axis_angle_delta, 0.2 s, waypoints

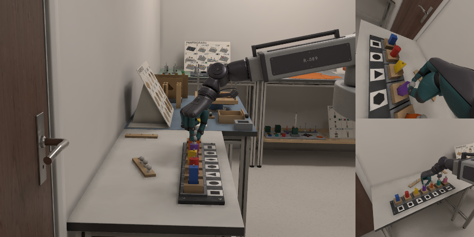R 616 78 113, 5 4 -100, 70 71 6, 0, tips 15 34 122, 16 62 122, 7 33 70, -8 29 64, -17 31 56. Base. Camera 626 1568 504, 3 -98 -22, -100 -3 2

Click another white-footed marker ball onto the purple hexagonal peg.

position: 0.0 0.0 -0.3; thumb: 0.4 2.9 -1.4; index: 0.6 -2.9 -1.2; middle: 0.0 0.0 0.2; ring: -0.1 0.1 0.0; little: 0.1 0.0 0.2
base: 0.0 0.0 0.0
